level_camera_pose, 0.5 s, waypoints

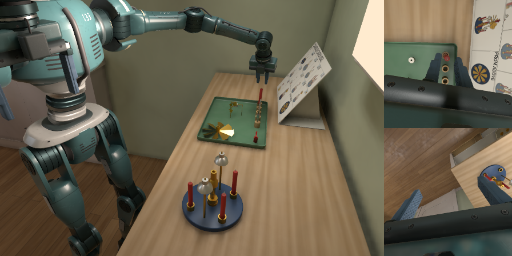R -265 194 415, 0 100 0, 56 0 83, 110. L 320 455 1137, 16 93 32, 90 0 -44, 26. Base. Camera 598, -1 53 85, 100 1 0
R434549354500600500556500583110 L580614534516593532590500456026 B500500500

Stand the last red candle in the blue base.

L581625534516593533590501456026
